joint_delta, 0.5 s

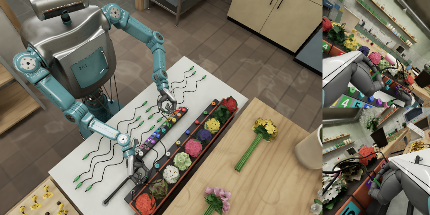R joints 44 -3 -21 47 -68 -40 162, 738 -194 916, 92 24 -30, 26 -96 4, 2, tips 20 34 107, 18 57 108, 7 45 62. L joints 43 39 -53 100 8 -20 129, 596 82 1026, 34 -92 -19, -94 -35 3, 1, tips 20 -35 106, 19 -57 107, 7 -45 63. Torso joints 336. Base. Camera 875 -326 1945, -30 40 -87, 74 67 5

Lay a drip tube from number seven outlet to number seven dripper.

R490506490509527492480498t501517490i504484489m500500500 L500499500499500501500499t501486493i504515490m500500500 B500500500
